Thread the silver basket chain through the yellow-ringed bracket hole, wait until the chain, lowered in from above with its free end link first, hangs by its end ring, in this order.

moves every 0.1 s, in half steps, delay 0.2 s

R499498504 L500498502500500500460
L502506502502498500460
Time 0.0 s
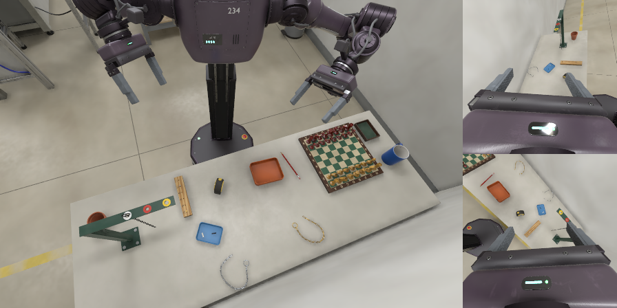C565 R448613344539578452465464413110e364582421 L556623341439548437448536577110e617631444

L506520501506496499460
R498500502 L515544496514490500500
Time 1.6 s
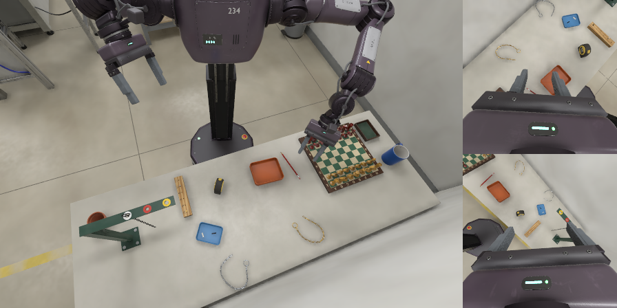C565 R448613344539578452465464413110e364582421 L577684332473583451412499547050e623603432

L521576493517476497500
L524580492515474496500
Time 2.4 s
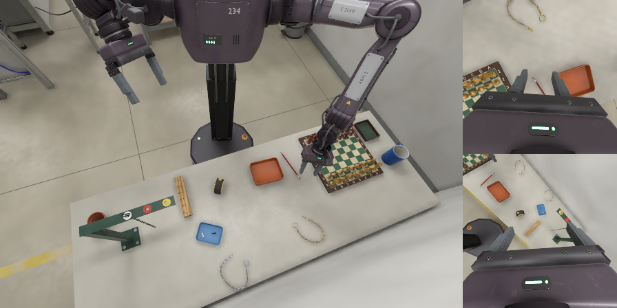C565 R448613344539578452465464413110e364582421 L589718328495594466401499511050e606586386

Le473492478
hold
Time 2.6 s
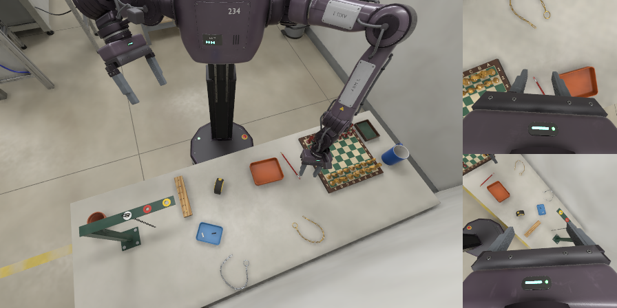C565 R448613344539578452465464413110e364582421 L589719328497594466400500508050e598583378

hold
hold
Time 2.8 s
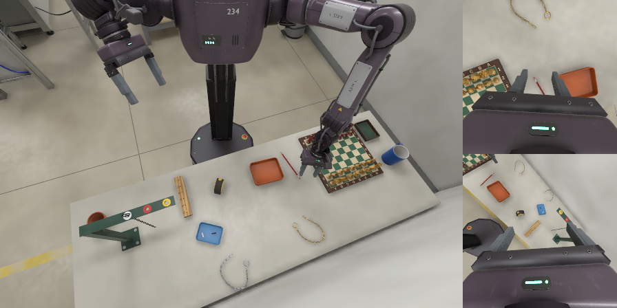C565 R448613344539578452465464413110e364583421 L589719328497594466400500508050e597583378

hold
B502501497
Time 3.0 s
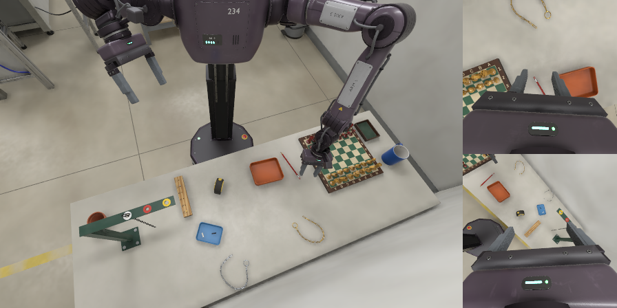C565 R448613344539578452466464413110e364583421 L589719328497594466400500508050e597583378

B509502488
B518503474
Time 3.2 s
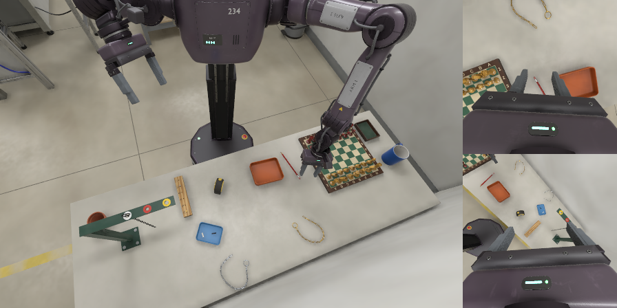C565 R448613344539578451465464414110e364582421 L589719328497594466400500508050e597583378

B527505461
B535506452
